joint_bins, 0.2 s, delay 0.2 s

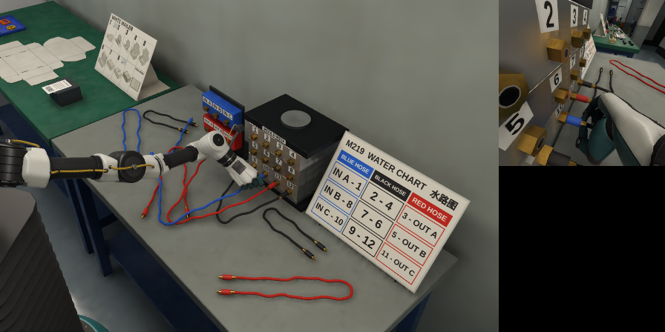R joints 48 41 23 -19 -63 123, 425 -777 894, 35 -34 -87, -70 -71 0, 0, tips 15 38 104, 19 56 108, 6 45 62, -10 43 56, -22 42 50. Torso joints 363. Base. Camera -838 -871 2010, 77 7 -64, 10 -99 1

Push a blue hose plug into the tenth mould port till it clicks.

120 129 140 133 122 127 0 128 128 128 128 128 128 128 128 128 128 128 128 128 128 128 128 128 128 128
